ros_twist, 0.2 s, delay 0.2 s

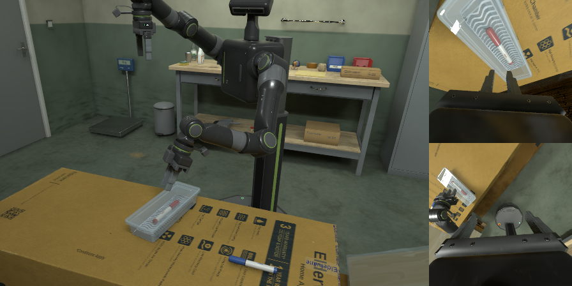R 594 108 1242, 0 0 -100, 0 -100 0, 110. L 629 433 866, 44 1 -90, -1 100 1, 26. Camera 891 1292 1388, -42 -82 -39, -90 44 2

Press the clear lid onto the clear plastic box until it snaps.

right_twist: {linear: {x: -0.003, y: 0.000, z: 0.001}, angular: {x: 0.00, y: 0.00, z: 0.00}}
right_gripper: {position: 0.110}
left_twist: {linear: {x: -0.134, y: -0.046, z: 0.114}, angular: {x: 0.14, y: -0.29, z: 0.01}}
left_gripper: {position: 0.095}
